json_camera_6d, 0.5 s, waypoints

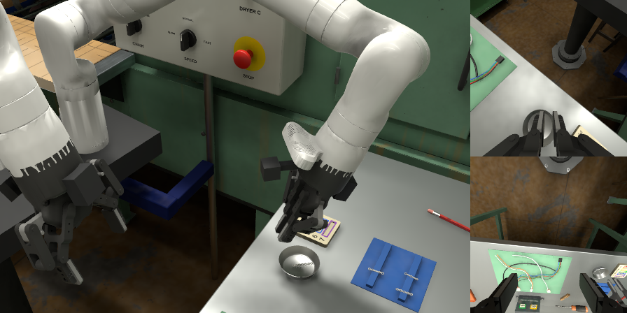R -175 116 632, 31 83 47, 41 -56 72, 85. L 85 110 801, -39 76 51, -16 -61 78, 12. Camera 1443, 0 -79 -62
{"right": {"position": [-0.175, 0.116, 0.632], "rotation": [-0.860, 0.033, 0.508, 0.405, -0.560, 0.723], "gripper": 0.085}, "left": {"position": [0.085, 0.110, 0.801], "rotation": [-0.905, -0.220, -0.363, -0.164, -0.608, 0.777], "gripper": 0.012}}

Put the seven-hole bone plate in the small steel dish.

{"right": {"position": [-0.175, 0.116, 0.632], "rotation": [-0.860, 0.034, 0.509, 0.405, -0.560, 0.723], "gripper": 0.085}, "left": {"position": [0.059, 0.059, 0.792], "rotation": [-0.930, -0.165, -0.327, -0.165, -0.607, 0.777], "gripper": 0.054}}
